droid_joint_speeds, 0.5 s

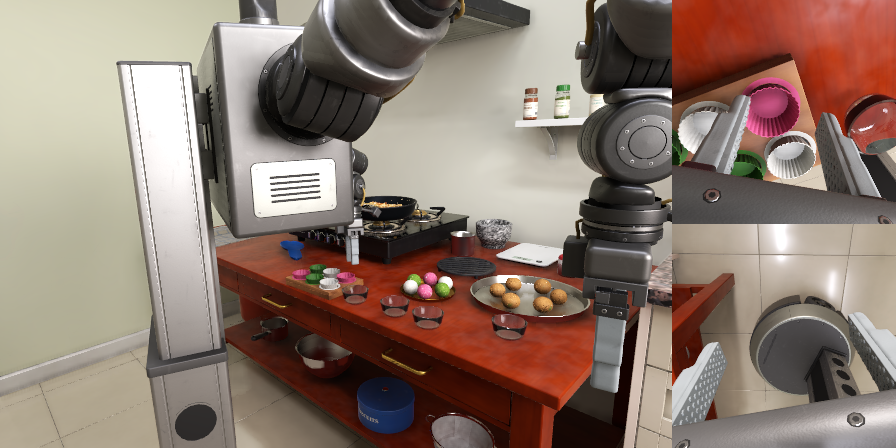R joints -18 117 -8 141 -53 -3 18, 281 -461 224, 1 0 -100, -82 -57 -1, 92. L joints 84 64 -115 123 -60 -12 -45, 352 364 85, -5 -14 -99, -16 -98 14, 51. Torso joints 794. Base. Camera -104 -727 451, 34 91 -21, 93 -36 -4

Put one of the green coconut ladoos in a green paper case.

[-0.01, 0.00, 0.01, 0.00, 0.00, 0.00, 0.00, 0.16, 0.01, -0.64, 0.14, -0.49, -0.19, 0.08, 0.78, 0.54, 0.001, 0.000, 0.000, 0.000]
